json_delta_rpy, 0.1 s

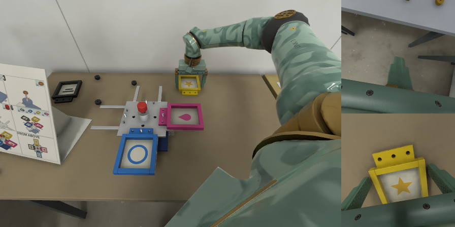R 513 -517 27, -1 -1 -100, 69 72 -1, 110. L 358 518 170, 30 30 -90, 71 -71 0, 0. Base. Head -43 49. Camera 146 -53 493, 48 -45 -76, -68 -73 0

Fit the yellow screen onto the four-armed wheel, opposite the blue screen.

{"right": {"position": {"x": -0.2, "y": -0.2, "z": -4.2}}}
